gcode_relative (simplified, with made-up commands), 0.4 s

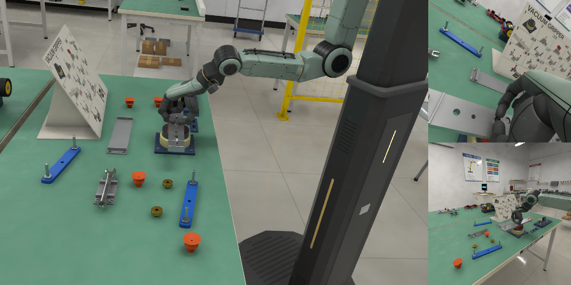R 277 441 891, 3 3 -100, 74 67 4, 0, tips 23 41 129, 27 67 131, 8 54 76, -13 51 67. Base. Camera -645 1004 1432, 69 -54 -48, -56 -82 11

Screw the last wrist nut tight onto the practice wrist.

G91 G1 X-1.5 Y-2.2 Z-0.1 A-0.4 B0.0 C-25.8 S0.5
